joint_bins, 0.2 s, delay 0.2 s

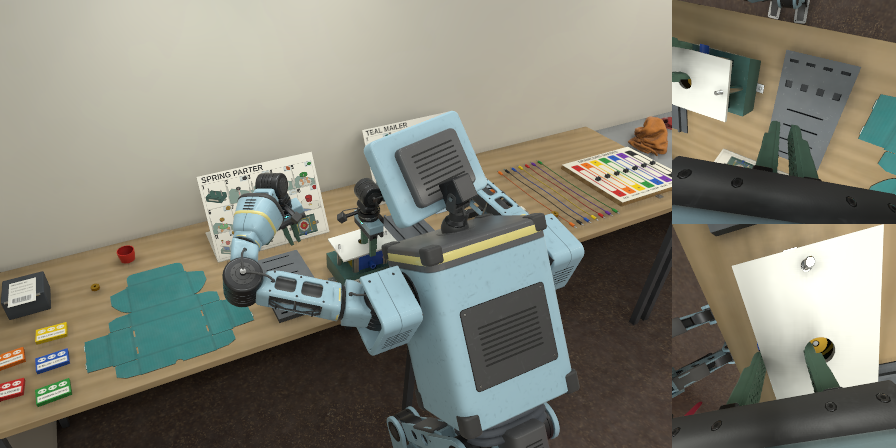R joints 134 -1 -90 87 -78 92 -1, 440 87 929, 0 -3 -100, 100 -1 0, 45. L joints 144 65 -90 103 115 -98 42, 473 323 1018, -1 -25 -97, 0 97 -25, 12. Torso joints 328. Base. Camera -766 738 2002, 74 -33 -58, -42 -91 -1

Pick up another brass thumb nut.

128 129 128 128 128 128 128 131 128 128 128 128 128 128 128 27 128 128 128 128
